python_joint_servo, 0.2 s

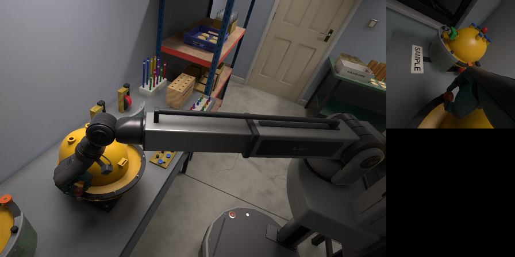R joints -29 89 258 12 -60 -23, 742 436 181, -7 -8 -99, 66 75 -11, 3, tips 12 31 121, 19 64 123, 7 33 70, -8 29 64, -17 31 57. Torso joints 689. Base. Camera 395 671 782, 18 -74 -65, -91 -38 18
arm.servo_j([-0.506, 1.549, 0.258, 0.202, -1.049, -0.400])
arm.gripper.move(0.003)
arm.move_thumb(0.012, 0.031, 0.121)
arm.move_index(0.019, 0.064, 0.123)
arm.move_middle(0.007, 0.033, 0.070)
arm.move_ring(-0.008, 0.029, 0.064)
arm.move_little(-0.017, 0.031, 0.057)
torso.move(0.689)
base.move(0.000, 0.000, 0.000)

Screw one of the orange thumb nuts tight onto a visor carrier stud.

arm.servo_j([-0.507, 1.550, 0.258, 0.194, -1.051, -0.391])
arm.move_thumb(0.012, 0.030, 0.121)
arm.move_index(0.017, 0.063, 0.123)
arm.move_ring(-0.008, 0.029, 0.063)
